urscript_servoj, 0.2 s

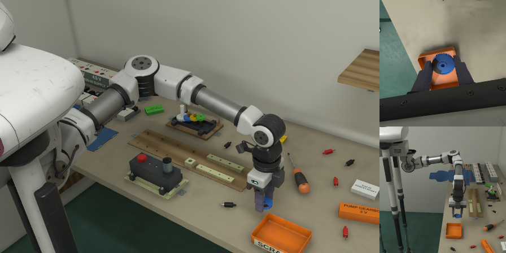R joints 1 101 101 98 80 78 1, 581 -396 93, -1 0 -100, 99 -14 -1, 40. Torso joints 644. Camera -229 -677 892, 72 44 -55, 49 -87 -6
servoj([0.0212, 1.7676, 1.7647, 1.7147, 1.3880, 1.3572, 0.0110])
rq_move(162)
set_torso([0.644])

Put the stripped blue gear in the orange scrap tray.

servoj([0.1319, 1.7365, 1.7868, 1.6399, 1.4073, 1.3443, -0.0270])
rq_move(176)
